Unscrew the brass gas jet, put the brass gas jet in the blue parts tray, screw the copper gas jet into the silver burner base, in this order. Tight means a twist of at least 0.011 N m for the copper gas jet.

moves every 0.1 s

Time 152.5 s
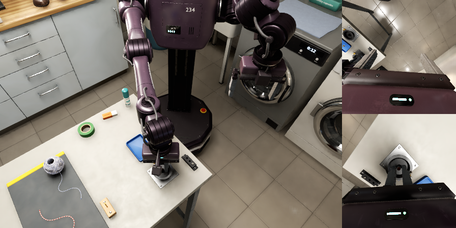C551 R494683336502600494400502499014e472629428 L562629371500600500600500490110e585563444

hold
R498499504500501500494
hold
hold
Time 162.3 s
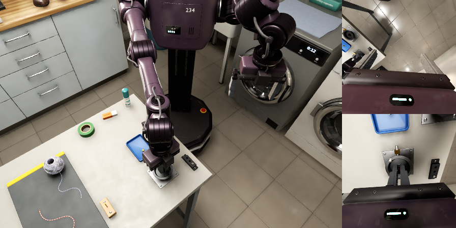C551 R494683336501600493585502553006e475631429 L562629371500600500600500490110e585563444

R499499505501554496500e499496500
R499499505501554496500e499497500
R499499505501554496500e499498501
R499499505501554496500e498498500
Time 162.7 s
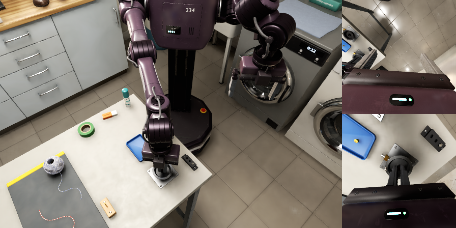C551 R494683336501600493596497474006e475632429 L562629371500600500600500490110e585563444

R499499505501552496500e499496500
R499499505501549496500e499496500
R499499505501541497500e499497501
R499499505500530498500e500498499
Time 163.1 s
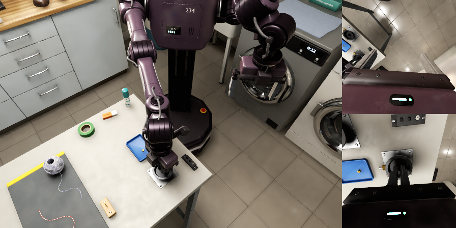C551 R494683336501600494559494419006e475632429 L562629371500600500600500490110e585564444

R499499505500518499500e500497500
R499499505500507499500
hold
hold
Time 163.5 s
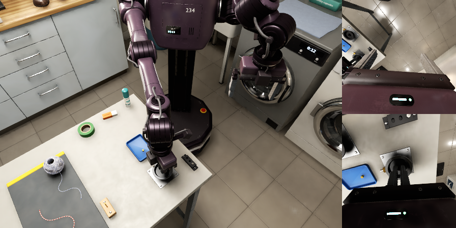C551 R494683336501600493550494414006e475632429 L562629371500600500600500490110e585564444

R499499505500500500510
hold
hold
hold
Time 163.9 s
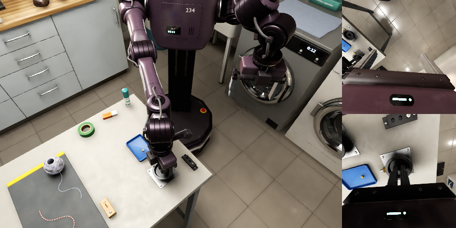C551 R494683336501600493550494413008e475632429 L562629371500600500600500490110e585564444

hold
hold
R497498504
R497494504499500499500
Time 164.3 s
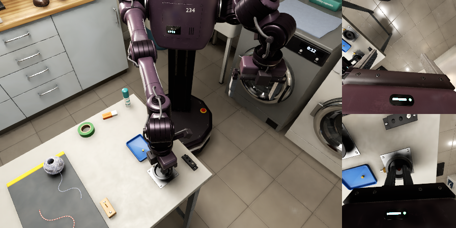C551 R494683336501600493550494413016e475632429 L562629371500600500600500490110e585564444

R497488505498500498500
R497476510498500499500
R496463515
R496456520
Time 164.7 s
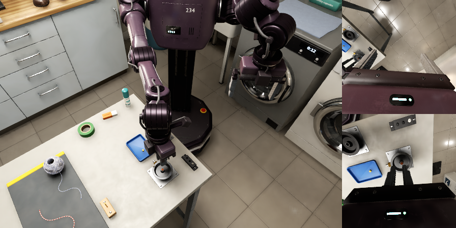C551 R493671340503600491550491414016e474640430 L562629371500600500600500490110e585564444

R495454522501500500500
R495464519502500501500
R496475513502500501500
R498488507
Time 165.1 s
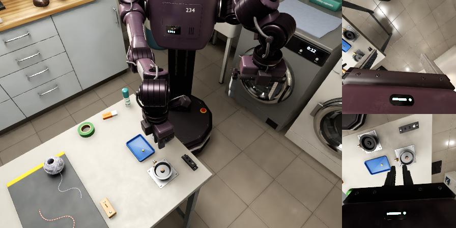C551 R492657346502600493550493413016e472641430 L562629371500600500600500490110e585564444

hold
R499499502
hold
hold
hold
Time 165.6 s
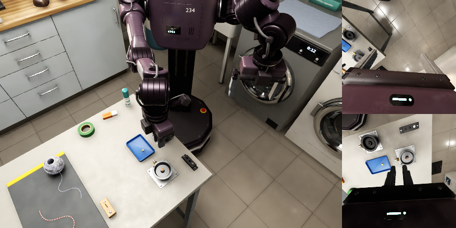C551 R492657346502600493550493413016e472641430 L562629371500600500600500490110e585564444

R498500502
hold
hold
R498499502
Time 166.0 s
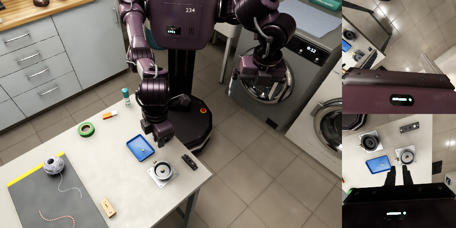C551 R492657346502600493550493413016e472641430 L562629371500600500600500490110e585564444

hold
hold
hold
hold
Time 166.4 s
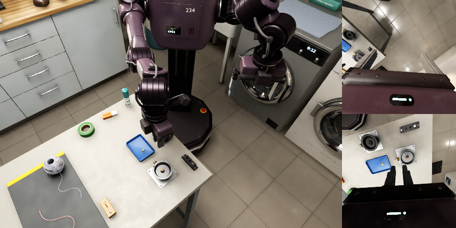C551 R491657346502600493550493413016e472641430 L562629371500600500600500490110e585564444

hold
hold
hold
hold
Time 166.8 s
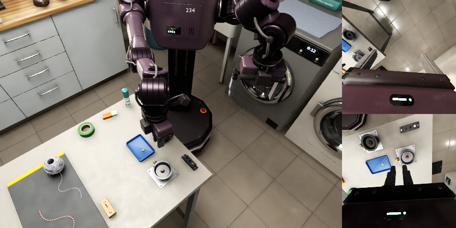C551 R491657346502600493550493413016e472641430 L562629371500600500600500490110e585564444

done
